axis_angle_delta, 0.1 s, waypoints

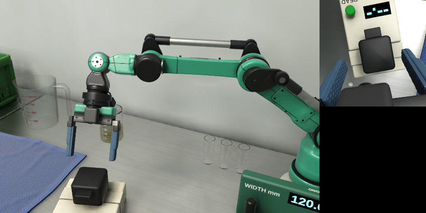R 459 -135 1064, 25 41 -88, 90 -44 5, 76. Camera 522 453 1475, -29 -83 -47, -94 33 0

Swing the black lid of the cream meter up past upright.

position: 0.7 0.2 -1.3; rotation: 0.72 0.70 0.05 2.4
